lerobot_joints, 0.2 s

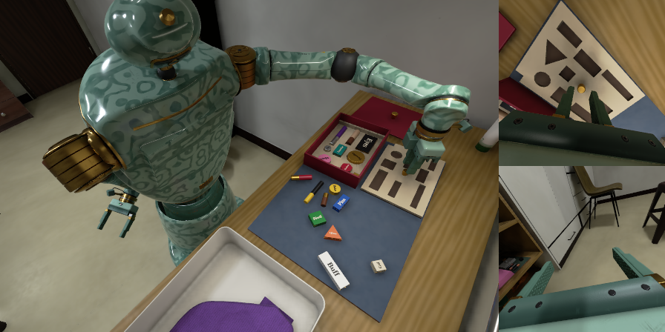R joints -34 -1 -29 39 46 121 149, -132 -323 497, 36 -89 -28, -93 -36 -4, 110. L joints 102 49 -79 69 -134 114 15, 645 391 795, 0 0 -100, 55 -84 0, 29. Torso joints 142. Base. Camera 657 -242 1367, -50 45 -74, 74 67 -9
{"right_j1.pos": -34.1, "right_j2.pos": -1.1, "right_j3.pos": -29.4, "right_j4.pos": 39.3, "right_j5.pos": 45.8, "right_j6.pos": 121.3, "right_j7.pos": 149.2, "right_grip.pos": 100, "left_j1.pos": 101.5, "left_j2.pos": 48.8, "left_j3.pos": -79.0, "left_j4.pos": 68.6, "left_j5.pos": -134.2, "left_j6.pos": 113.8, "left_j7.pos": 15.0, "left_grip.pos": 27, "t1.pos": 141.8, "forward.pos": 0.0, "left.pos": 0.0, "turn_left.pos": 0.0}

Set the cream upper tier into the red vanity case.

{"right_j1.pos": -34.1, "right_j2.pos": -1.1, "right_j3.pos": -29.4, "right_j4.pos": 39.3, "right_j5.pos": 45.8, "right_j6.pos": 121.2, "right_j7.pos": 149.1, "right_grip.pos": 100, "left_j1.pos": 100.0, "left_j2.pos": 48.9, "left_j3.pos": -78.6, "left_j4.pos": 68.6, "left_j5.pos": -134.0, "left_j6.pos": 112.2, "left_j7.pos": 15.7, "left_grip.pos": 27, "t1.pos": 141.8, "forward.pos": 0.1, "left.pos": 0.0, "turn_left.pos": 0.0}
